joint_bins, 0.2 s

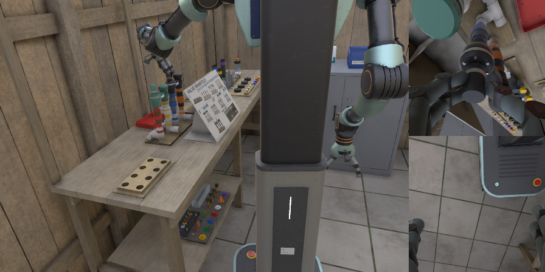R joints -40 0 92 0 -52 -90, 119 -236 750, 0 0 -100, 0 100 0, 126, tips 0 -75 146, 12 74 147, -12 74 147. L joints 35 44 55 56 -93 -162, 559 528 1091, 20 -31 -93, 77 63 -4, 17, tips 0 16 144, 12 -18 146, -12 -18 146. Torso joints 918. Base. Camera -932 138 1451, 89 14 -43, 11 -99 -8

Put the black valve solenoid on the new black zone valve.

128 128 128 128 128 128 255 128 128 128 128 128 128 128 128 128 128 128 128 128 128 128 6 128 136 134 128 121 133 128 121 132 128 128 128 128
